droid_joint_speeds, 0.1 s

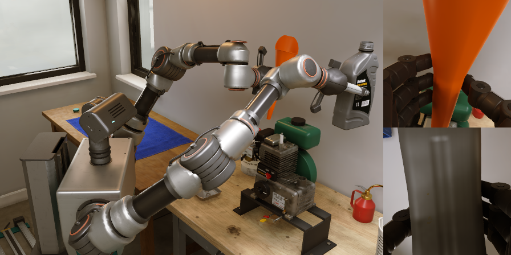R joints 129 10 -96 57 91 -48 -59, 799 -18 688, 84 42 -35, -45 89 -1, 53, tips 0 -35 145, 23 35 146, 0 36 147, -23 37 147. L joints 152 7 -118 70 -108 99 -8, 627 180 663, 69 68 -22, 70 -71 2, 25, tips 0 22 144, 23 -22 146, 0 -20 146, -23 -20 146. Torso joints 609. Base. Camera 295 -1149 1060, 3 92 -40, 100 -3 0

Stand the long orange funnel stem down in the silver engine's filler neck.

[0.01, 0.00, 0.00, 0.02, -0.01, 0.00, 0.02, 0.70, 0.000, 0.000, 0.000, 0.000, 0.000, 0.000, 0.000, 0.000, 0.000, 0.000, 0.000, 0.000, -0.23, -0.31, -0.13, 0.20, -0.34, -0.07, 0.61, 0.92, 0.000, 0.000, 0.000, 0.000, 0.000, 0.000, 0.000, 0.000, 0.000, 0.000, 0.000, 0.000, 0.000, 0.000, 0.000, 0.00]
